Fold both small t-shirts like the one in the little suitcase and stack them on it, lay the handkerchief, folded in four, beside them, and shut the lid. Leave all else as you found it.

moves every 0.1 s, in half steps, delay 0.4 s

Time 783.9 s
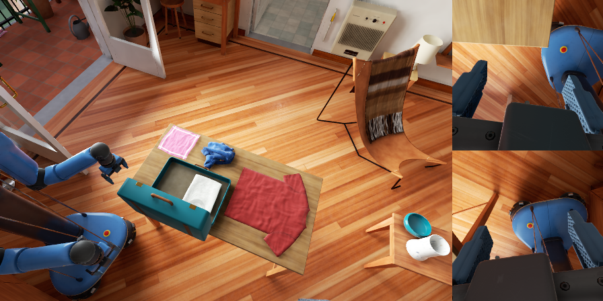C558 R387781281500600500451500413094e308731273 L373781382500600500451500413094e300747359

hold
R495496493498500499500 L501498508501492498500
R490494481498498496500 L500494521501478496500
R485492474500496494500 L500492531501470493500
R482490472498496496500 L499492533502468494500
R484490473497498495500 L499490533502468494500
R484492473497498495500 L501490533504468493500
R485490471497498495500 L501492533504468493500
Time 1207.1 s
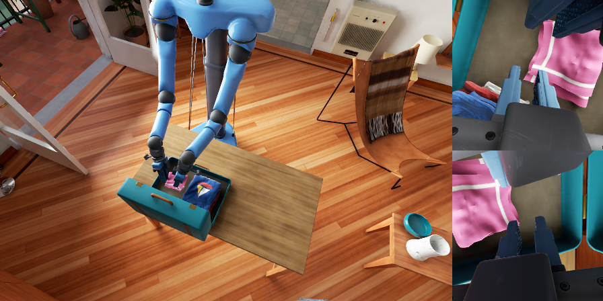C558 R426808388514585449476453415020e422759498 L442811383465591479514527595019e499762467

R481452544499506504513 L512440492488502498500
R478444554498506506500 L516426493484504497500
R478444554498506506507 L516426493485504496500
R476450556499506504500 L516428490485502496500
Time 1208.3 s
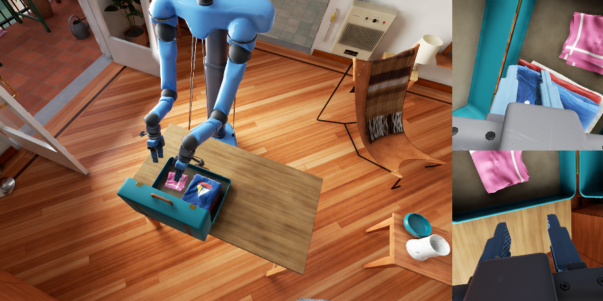C558 R416790413504585447473450418047e421771517 L449779378468586460520547586025e500762466

R473502572503504503504 L507428470488500498500
R473502572503504503500 L507426470487502497500
R472502571503506503503 L505428470488502495500
R473502569503506503500 L500434466490502497500
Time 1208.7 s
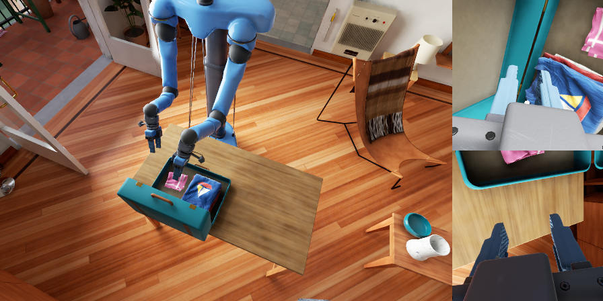C558 R410790429501586449470451418053e421776529 L450763372470583453523554581025e498756460

R476502566503504503500 L497440461490500497500
R485500540 L493452452493500496500
R495500512 L487462447495502496500
L484470442
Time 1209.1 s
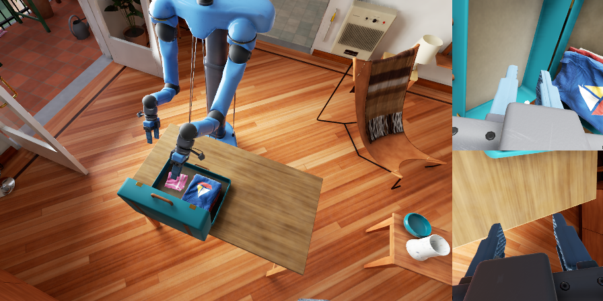C558 R404790445497587450468452418060e422779542 L451747365472579446525561576025e495749454

L480474436498500496500
L479474435
L481476442497500497500
L489486467497500497500
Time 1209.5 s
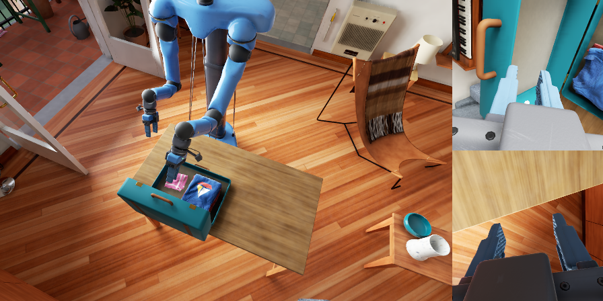C558 R400791454495587451467452418060e423780549 L450736355473577442527564572025e492739446

L498494490
L500498500
hold
hold
